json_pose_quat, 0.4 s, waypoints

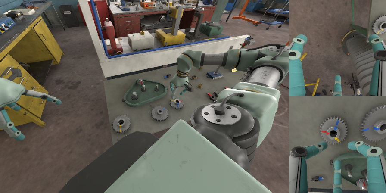R 297 -508 99, 1 0 -100, 72 69 0, 54, tips 0 -35 147, 30 18 146, -30 17 147. L 494 121 280, 0 0 -100, 0 -100 0, 142, tips 0 82 147, 71 -41 147, -71 -41 147. Base. Head -41 50. Camera 83 -53 608, 49 -42 -76, -66 -75 0
{"right": {"position": [0.297, -0.508, 0.099], "rotation": [0.002, 0.391, 0.920, 0.002], "gripper": 0.054, "thumb": [0.000, -0.035, 0.147], "index": [0.030, 0.018, 0.146], "middle": [-0.030, 0.017, 0.147]}, "left": {"position": [0.494, 0.121, 0.280], "rotation": [0.001, -1.000, 0.000, 0.001], "gripper": 0.142, "thumb": [0.000, 0.082, 0.147], "index": [0.071, -0.041, 0.147], "middle": [-0.071, -0.041, 0.147]}, "base": [0.000, 0.000, 0.000], "head": [-0.717, 0.866]}

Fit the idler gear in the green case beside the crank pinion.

{"right": {"position": [0.267, -0.513, 0.074], "rotation": [0.000, 0.420, 0.907, 0.003], "index": [0.030, 0.017, 0.146], "middle": [-0.030, 0.018, 0.147]}, "left": {"position": [0.495, 0.121, 0.280]}}
